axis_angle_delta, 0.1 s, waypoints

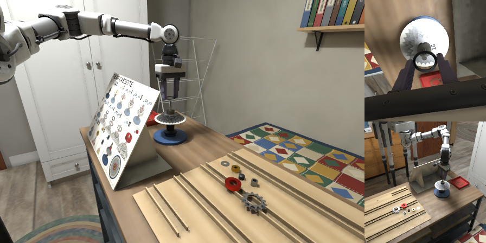R 745 62 193, -1 -1 -100, -100 4 1, 43. Base. Camera 345 -548 377, 56 74 -38, 80 -60 3

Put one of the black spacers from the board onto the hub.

position: 0.1 0.0 -0.3; rotation: 0.54 -0.56 -0.62 0.7; gripper: 3.3
base: 0.0 0.0 0.0
